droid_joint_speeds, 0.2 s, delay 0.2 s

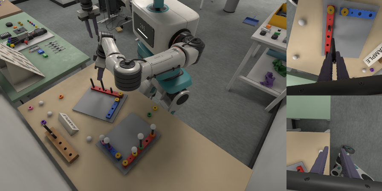R joints 78 92 -62 126 -80 102 112, 308 -401 227, 0 0 -100, -97 -23 0, 35. L joints 97 12 -96 112 -102 76 69, 396 -52 164, 26 -17 -95, 55 84 0, 10. Torso joints 346. Base. Camera 489 645 804, -30 -56 -77, -88 47 0

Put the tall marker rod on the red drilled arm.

[-0.01, 0.01, -0.01, 0.00, 0.00, -0.01, -0.01, 0.72, -0.03, -0.04, -0.03, 0.00, -0.05, -0.01, 0.05, 1.00, 0.002, 0.000, 0.000, 0.00]
